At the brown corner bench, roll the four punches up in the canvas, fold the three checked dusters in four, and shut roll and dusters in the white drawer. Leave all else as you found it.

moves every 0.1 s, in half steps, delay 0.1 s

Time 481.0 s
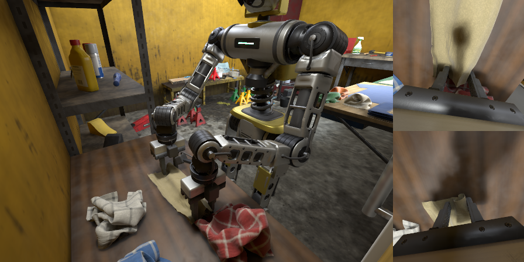C528 R474611385499600499584502554038e489566456 L503612340498600499584502555044e569576365

L503510502
hold
hold
hold
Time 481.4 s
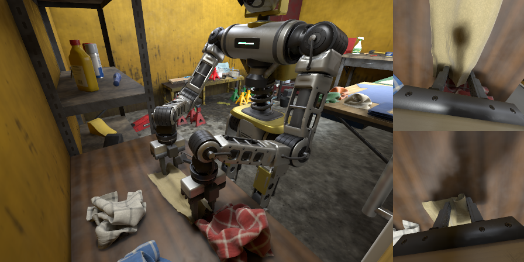C528 R474611385499600499584502554037e489566456 L503612340498600499584502555044e569576365

R501510503503500499495 L503512502501500498495
hold
R501508503 L503510502501500498495
hold
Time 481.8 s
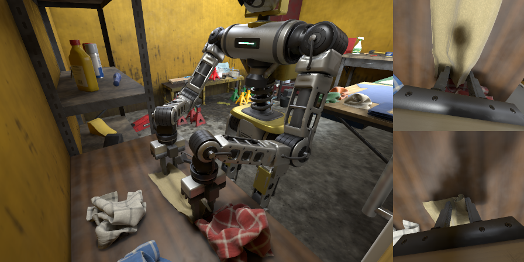C528 R474611385498600499584502555033e489566456 L503612340498600499584502555039e569576365

R502508504501500498495 L503512499502500497494
hold
L504510500
L504510500501500498500
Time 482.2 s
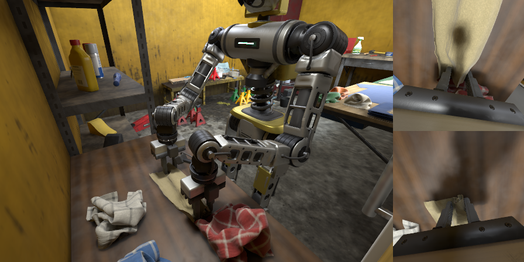C528 R474611386498600498584502555028e489566456 L503612340499600499584502554033e568576365

R501508503502500497496 L504510500501500498495
hold
R501508503503500499497 L504510500502500497497
L504512500
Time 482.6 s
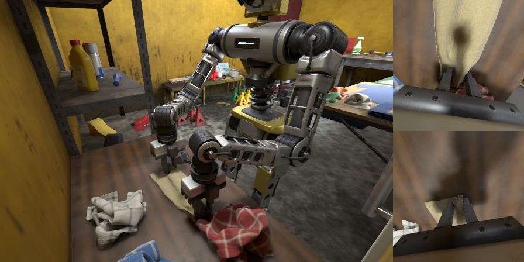C528 R474611386499600499584502555022e489566456 L503612340498600499584502554026e569576365

R501508503501502498497 L503512502502500497496
hold
R501506503503500499495 L505510503501500498494
R501508503
